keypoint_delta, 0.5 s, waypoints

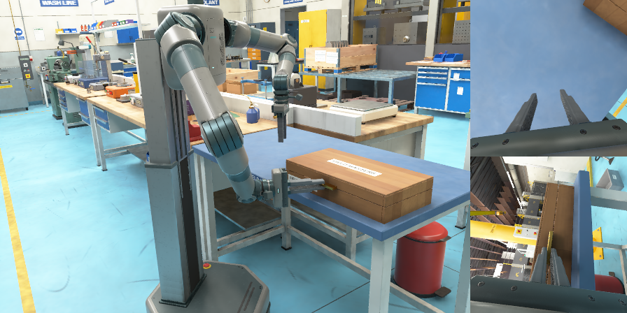R 269 505 1256, 100 -2 6, 2 100 1, 9. L 198 469 1774, 0 100 0, -31 0 -95, 56. Base. Camera 566, -2 30 96, 100 5 0

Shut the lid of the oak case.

R500499500500506501500497501 L500500500501500499501500499 B500500500
